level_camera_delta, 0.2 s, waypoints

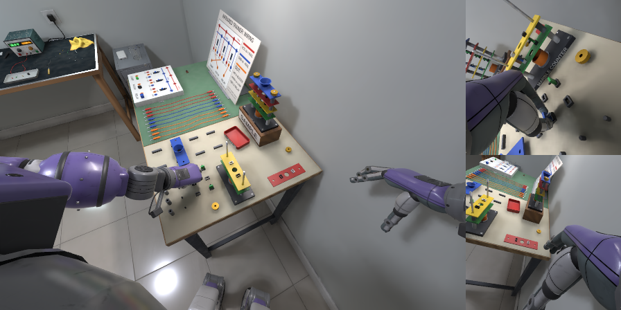R 322 405 154, -17 98 -3, -16 0 99, 96, tips 15 -12 123, 21 106 124, 4 106 125, -13 107 122. L -144 582 296, -10 93 34, -92 4 -39, 2, tips 16 -35 124, 16 -58 125, 6 -45 62, -10 -43 55. Base. Camera 606, 0 82 58, 100 0 0

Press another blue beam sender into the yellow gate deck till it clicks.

R500500500t500500500i500500500r500500500 L500500500500500500498t500500500i500500500m500500501r500500500 B500500500
